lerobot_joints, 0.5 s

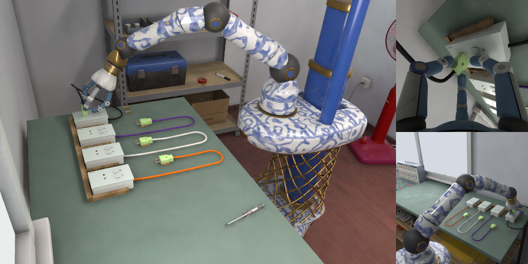R joints 11 51 -16 69 -132 -34 6, 760 -183 75, 60 4 -80, -44 85 -28, 35, tips 0 -25 147, 22 12 147, -22 13 146. Torso joints 429. Base. Camera 862 966 686, -36 -76 -54, -92 40 5
{"j1.pos": 10.7, "j2.pos": 50.6, "j3.pos": -15.7, "j4.pos": 69.1, "j5.pos": -131.7, "j6.pos": -34.0, "j7.pos": 6.4, "grip.pos": 24, "thumb_x.pos": 0.0, "thumb_y.pos": -25.4, "thumb_z.pos": 146.9, "index_x.pos": 21.5, "index_y.pos": 12.3, "index_z.pos": 146.7, "middle_x.pos": -22.4, "middle_y.pos": 12.8, "middle_z.pos": 146.4, "t1.pos": 428.8, "forward.pos": 0.0, "left.pos": 0.0, "turn_left.pos": 0.0}

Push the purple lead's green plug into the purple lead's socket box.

{"j1.pos": 9.8, "j2.pos": 39.0, "j3.pos": -16.4, "j4.pos": 84.3, "j5.pos": -125.5, "j6.pos": -31.2, "j7.pos": 18.0, "grip.pos": 24, "thumb_x.pos": 0.0, "thumb_y.pos": -25.7, "thumb_z.pos": 146.5, "index_x.pos": 22.3, "index_y.pos": 12.3, "index_z.pos": 146.5, "middle_x.pos": -23.0, "middle_y.pos": 12.0, "middle_z.pos": 146.8, "t1.pos": 429.4, "forward.pos": 0.1, "left.pos": 0.0, "turn_left.pos": 0.0}
